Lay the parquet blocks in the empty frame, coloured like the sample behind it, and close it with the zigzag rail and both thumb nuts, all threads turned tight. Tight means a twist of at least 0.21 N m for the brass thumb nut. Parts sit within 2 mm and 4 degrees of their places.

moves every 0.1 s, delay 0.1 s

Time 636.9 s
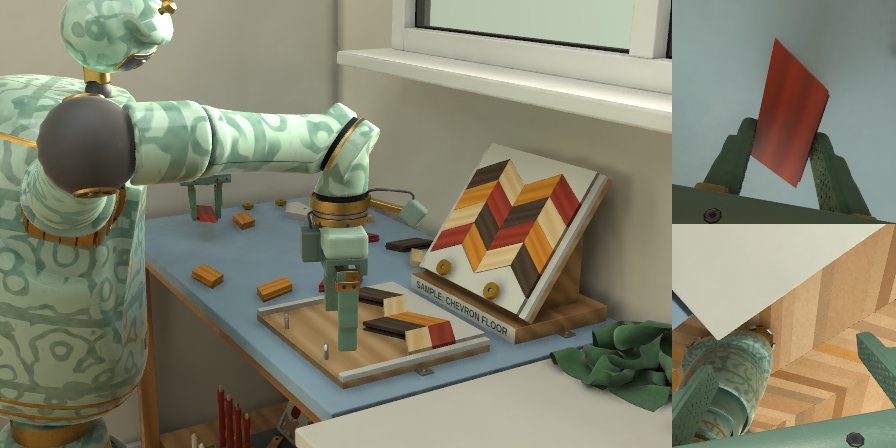C516 R501604497500600501515501401110e444540453 L427640732500600501596500529043e360584705

L529500453499493499500e519491511
L529500453499493499500e524491513
L530500453499493500500e531490515
L530500453499493500500e536490515
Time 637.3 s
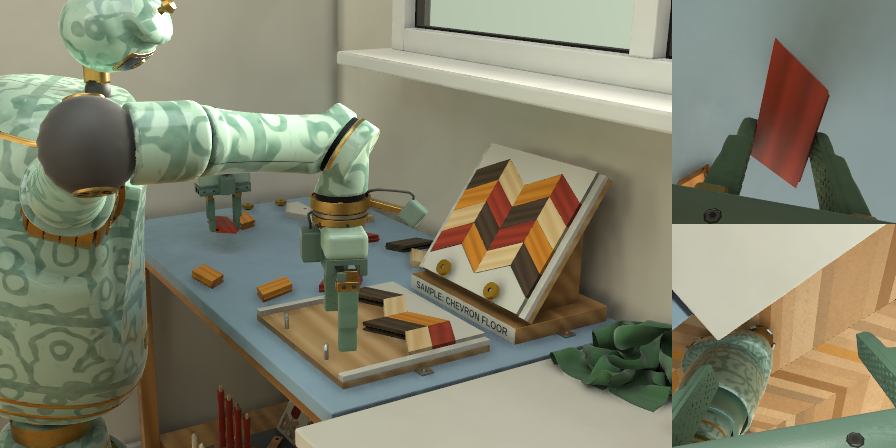C516 R501604497500600501515501401110e444540453 L440641712500600501592500539043e368580710

L529500453499493500500e541489514
L529500453499494499500e547488512
L529500453500494499500
L530499452500493500500
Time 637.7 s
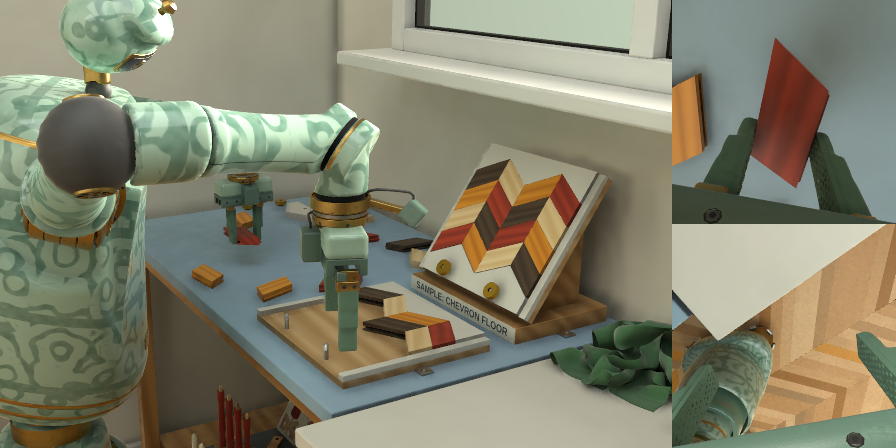C516 R501604497500600501515501401110e444540453 L452641692500600501587500549043e386575716

L530499452499493500500
L529499453499493499500e562487494
L529499453499493499500
L530499453499493499500
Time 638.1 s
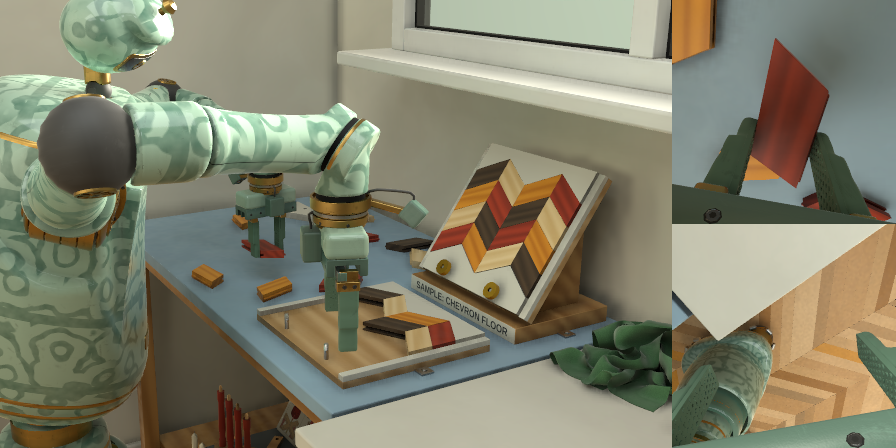C516 R501604497500600500515500401110e444540453 L465641671499600501582500557043e412570717

L529500452499493500500
L529499452499493500500
L529499452499493499500
L529499453500493499500
